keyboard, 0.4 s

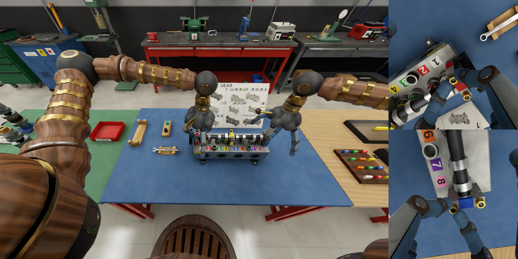R 382 511 407, 0 100 0, 84 0 54, 9, tips 0 -14 179, 116 0 177, -1 15 179, -116 0 177. L 14 510 412, -9 100 0, -98 -9 -20, 10, tips 0 14 179, 116 0 177, 0 -15 179, -120 0 176. Base. Head 10 48. Camera 689, 0 75 66, 100 0 0

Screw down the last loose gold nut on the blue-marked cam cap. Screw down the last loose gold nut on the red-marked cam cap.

R> r1 q25 z7 thumb 0 -4 1 middle 0 6 1 ring -1 0 -1 L> r2 i3 q28 z6 thumb 0 5 1 middle 0 -5 1
